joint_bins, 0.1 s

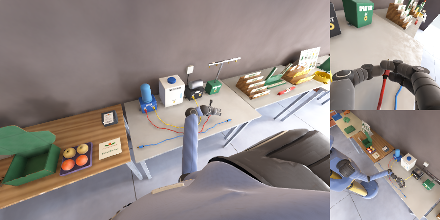R joints 7 -5 29 110 64 -43 41, 564 -712 103, 21 -78 -59, -86 -43 26, 0, tips 0 -13 159, 15 -1 157, -15 19 162. Torso joints 877. Base. Head -24 49. Camera 125 -36 890, 60 -26 -76, -41 -91 0

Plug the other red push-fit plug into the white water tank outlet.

124 126 123 132 120 123 127 0 128 128 128 128 127 128 128 127 128 128 128 128 128 128 128
